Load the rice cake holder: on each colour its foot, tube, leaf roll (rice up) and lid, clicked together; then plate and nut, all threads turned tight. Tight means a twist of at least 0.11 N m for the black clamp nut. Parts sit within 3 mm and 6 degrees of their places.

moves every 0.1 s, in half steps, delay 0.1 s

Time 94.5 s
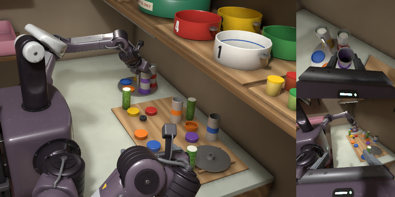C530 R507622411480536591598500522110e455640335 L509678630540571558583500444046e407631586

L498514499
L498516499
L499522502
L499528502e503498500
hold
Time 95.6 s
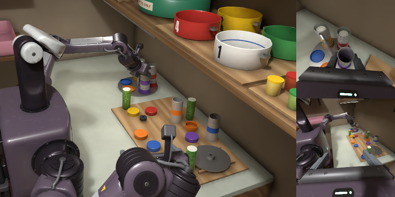C530 R507622411480536591598500522110e455641335 L508679629540569560583500444046e407631586

hold
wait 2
L498520503
L498506503495502504511
L498502503
L497502500
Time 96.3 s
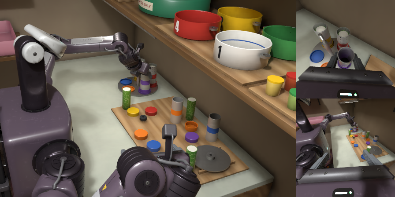C530 R508622411480536591598500522110e455641335 L509679629540570559583500444046e407631586

hold
hold
hold
hold
hold
L498488499
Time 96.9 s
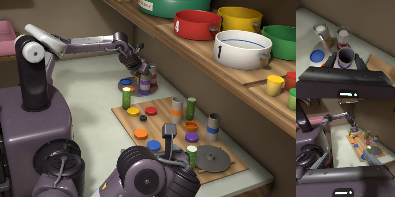C530 R507622411480536591598500522110e455641335 L509680629540571558583500444057e407631586

L498474499
L498452499
L498436499500500500495
L499444494
L503462487501502498500
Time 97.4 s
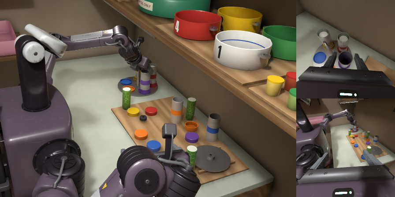C530 R507622411480536591598500522110e455641335 L508671629540571558582500443057e407628585

L508482466503508500500
L515492441504514498500
L526496409504522495500e496496499
L533498384505528494500e498494499
L536498367508532493500e507492498
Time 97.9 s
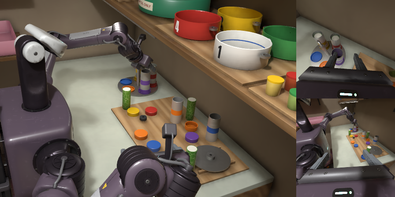C530 R507622411479536591598500522110e455640335 L513665616547568555576500435052e407627585

L538498361506534492500
L540498359506534492500
L540498359505534494500
L539498356503536492500e539482492
L538498358503536490500e541480489
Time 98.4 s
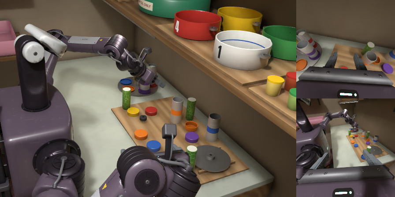C530 R507622411480536591598500522110e455640335 L524665579567561542553501415052e412624584

L536496357503534490500e548480486
L536496357502534491500e559482482
L536498357502534491500e561482479
L536498357502534491500
L535496358500536490500
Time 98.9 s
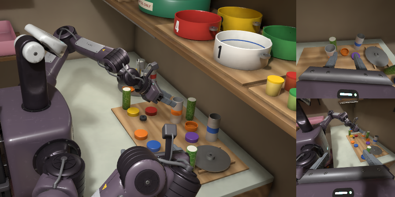C530 R507622411480536591598500522110e455641335 L535664539582554519522500403052e427618579

L535496358500536490500e567496468
L532496359498534489500e569494462
L530496362499532489500e569500459
L528496378499530492500e559504462
L524498400499526492500e548506466
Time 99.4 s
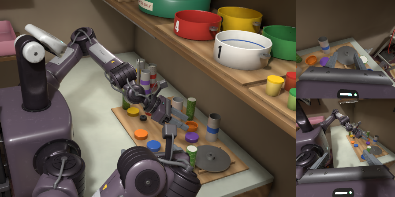C530 R508622411479536591598500522110e455641335 L546664500588546492490500400052e446616570

L515496431498518493500
L506502462498510496500
L502516484
L500532497
L499534502500502500500
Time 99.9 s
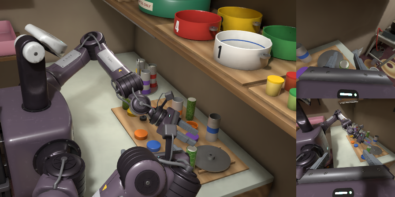C530 R507622411480536591598500522110e455641335 L550665482588542478476500403052e455618564

L498524503
L496512502
hold
hold
hold
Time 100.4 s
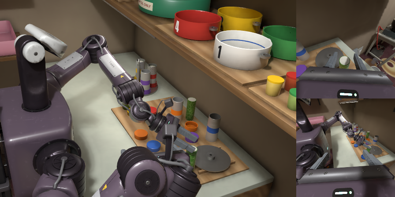C530 R508622411480536591598500522110e455641335 L550671482588542478475500403052e456621565

L499498502
hold
L498498503
L498496503
hold
L499498502
hold
L497502500
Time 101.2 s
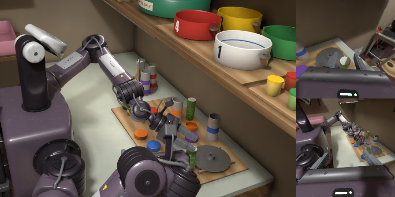C530 R508622411480536591598500522110e455641335 L550671483588542478475500403052e455621565

L497512500
L496522502500500500493
L496522502
L496516502
L497508500
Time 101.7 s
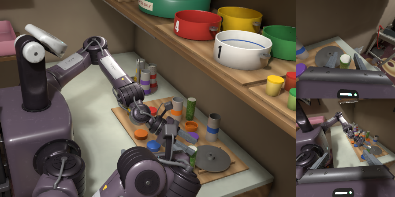C530 R508622411480536591598500522110e455641335 L550675483588542478475500403052e456623565

hold
hold
L497498500500500500490
hold
L499500502
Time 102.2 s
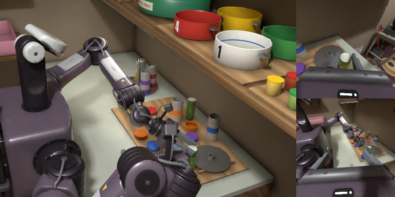C530 R508622411480536591598500522110e455641335 L550676483588543478475500403037e456624565

hold
L496500502500500500497
L496500502500500500496
hold
L499500502
hold
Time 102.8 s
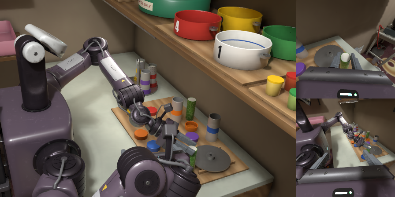C530 R507622411480536591598500522110e455641335 L550676483588542478475500403033e456624565

hold
L497498500
L497498500500500500503e505530506
Le503554515
Le505560514
Le502560511
Le504562508
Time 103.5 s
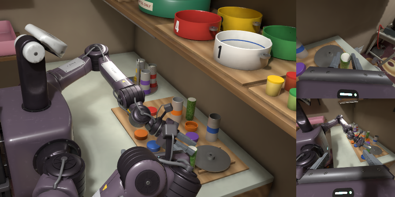C530 R508622411479536591598500522110e455641335 L550676483588543478475500403036e456633568

Le502564507
L499498502500500500497
L499498502498500499509
hold
hold
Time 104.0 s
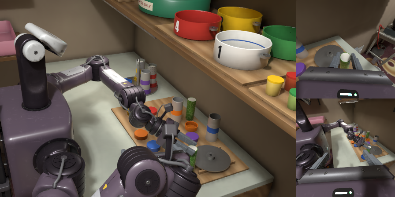C530 R508622411479536591598500522110e455640335 L550676483588543478475500403036e456644569

hold
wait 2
L496490502
L496478502
L497452500
L497426500
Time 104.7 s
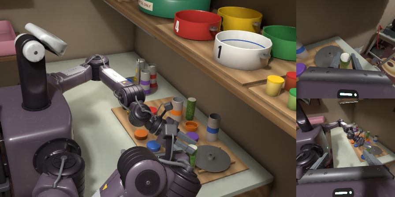C530 R508622411480536591598500522110e455640335 L550674483588542477475500403035e456644569

L496404509500498500500
L493396522502494501500
L486402547501488498500
L480416575501482498500
L473446605500476500500
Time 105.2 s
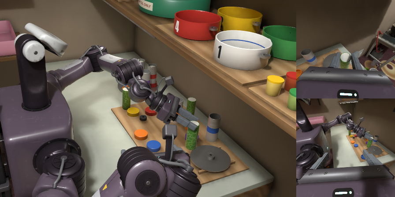C530 R508622411480536591598500522110e455640335 L549650488589542482480500402035e456632569

L467470626500470500500
L464488636500468500500
L462496639500466500500
L462500642500466500500e425496533
L462500642500466500500e418488528
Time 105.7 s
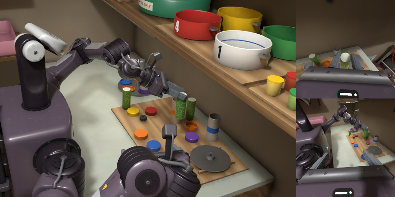C530 R507622411479536591598500522110e455640335 L540642522590543506507500400035e439630578

L460498641500466500500e423498525
L459498640501466498500e431510521
L459500640501466498500
L460500641500466500500
L459498640500466500500
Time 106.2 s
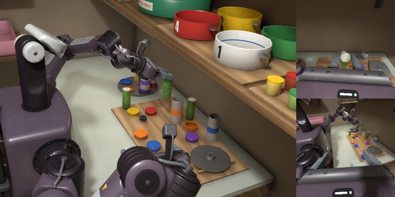C530 R507622411479536591598500522110e455640335 L529642560584542534538500407035e418631585

L456500640500466500500
L457498638500466500500
L457498638500466500500e469506501
L458498637500466500500e474506501
L458496631501468498500e482506501
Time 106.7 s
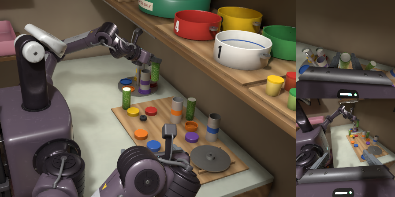C530 R507622411480536591598500522110e455640335 L518643599569543559565500424035e406635586

L464498613501472498500e487504500
L468498594501476498500
L477500563500482500500
L485504536502490501500
L493510515
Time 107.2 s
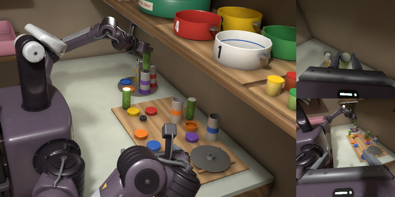C530 R507622411480536591598500522110e455640335 L509643627552543574582500442035e402636586

L498516503
L500510497
hold
hold
hold
hold
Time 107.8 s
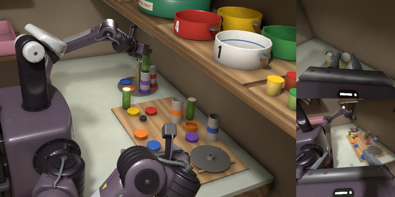C530 R507622411480536591598500522110e455640335 L508646629551542575583500444035e401637586

L498498496
hold
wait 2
L497502500
L499510502
L499522502
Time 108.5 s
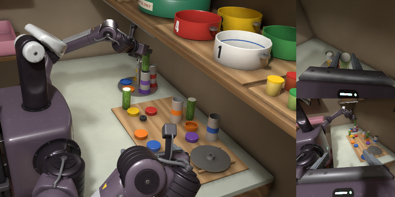C530 R507622411480536591598500522110e455640335 L508646629551542575583500444035e401637586

L498530499
L496544499
L496552499
L498558499
L498560499
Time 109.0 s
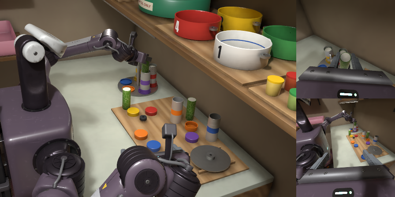C530 R507622411480536591598500522110e455640335 L508658629551542575583500444035e398640586

L498550499
L498536499
L498524499
L498514499
L498506499
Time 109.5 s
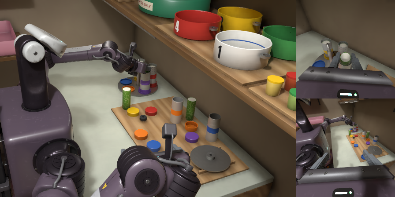C530 R507622411480536591598500522110e455640335 L508669629551542575583500444035e396643586

hold
hold
L498498499498500499513
hold
L497496500
hold
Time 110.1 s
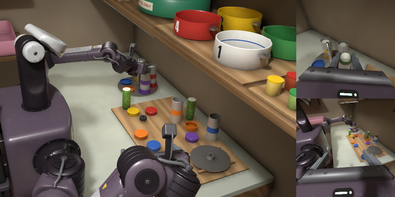C530 R507622411480536591598500522110e455640335 L508670629551543575583500444035e396643586

hold
hold
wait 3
L498488499
L500476497
L502466491
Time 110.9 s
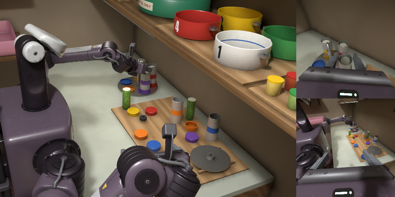C530 R507622411480536591598500522110e455640335 L508669629551542575583500444048e396643586

L508464483499502502500
L522476464498504503500
L538490441494506505521e553482503
Re503500500 L553500414491510506500e570476501
L565502396490514507500
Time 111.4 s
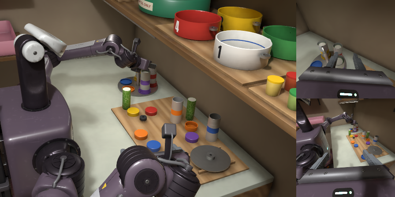C530 R507622411480536591598500522110e455640335 L513662621552545572581500441048e403641587

L570502385490514510500
L574502380489514512500e603458478
L574504380489516512500e594434466
L573500382490516510500e588422454
L571500381489514512500e586418440
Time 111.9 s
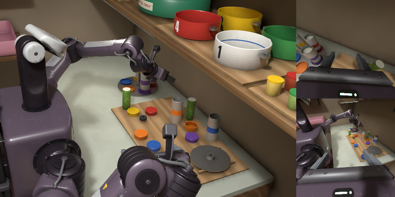C530 R508622411480536591598500522110e455641335 L534663591557557559572500430069e428630582

L570502382489514511500e580420428
L568502388490514510500e572432422
L561500398491514508500e566460430
L548500418492512507500e555482444
L533508440495510506500e538484454
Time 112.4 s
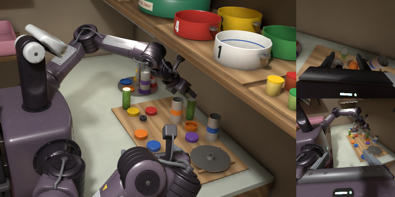C530 R508622411480536591598500522110e455641335 L553664560558567546562500422069e450611564

L518526466e527496471
L507544485499502502500e518514493
L502570497e516530505
L499588502e516538509
L497588500e516546512
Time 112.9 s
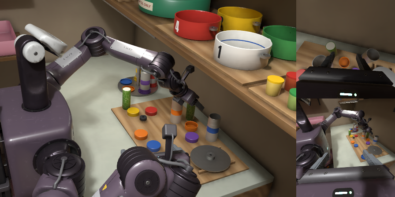C530 R507622411480536591598500522110e455641335 L559674551557571542559501419069e457612558

L497574500
L497546500
L496522499
hold
hold
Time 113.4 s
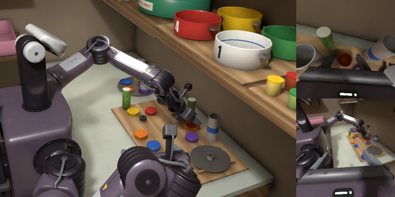C530 R508622411480536591598500522110e455641335 L559691551557571542559500419069e460620560

L499498502
hold
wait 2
L496500502
hold
hold
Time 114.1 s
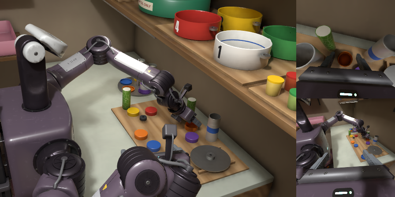C530 R508622411480536591598500522110e455641335 L559691551557571542559501419069e460621560

hold
L496512502
L496524502498500499493
L496524502
L497516500
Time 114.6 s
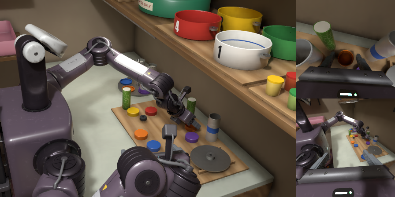C530 R508622411480536591598500522110e455641335 L559695551557571541559500419069e460622561

L497508500
hold
hold
L497498500500500500482
L499500502
